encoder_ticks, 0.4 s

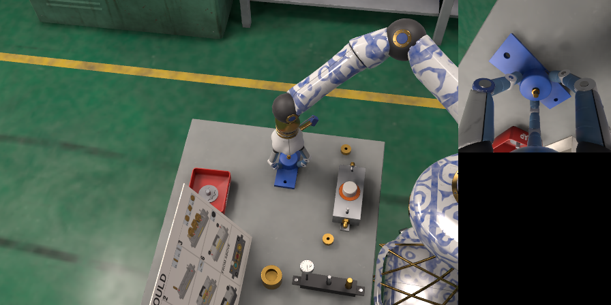R joints 47 69 55 91 -65 57 -76, 560 -102 26, -1 0 -100, -27 96 0, 49, tips 0 -32 147, 30 17 147, -27 16 146. Torso joints 581. Base. Camera 417 793 1558, 17 -50 -85, -98 -19 -9
2578,2834,2669,3082,1305,2698,1186,49,0,-32,147,30,17,147,-27,16,146,581,0,0,2048

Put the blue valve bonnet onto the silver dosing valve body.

2579,2829,2672,3084,1309,2701,1185,30,0,-16,141,12,7,140,-10,6,139,581,0,0,2048
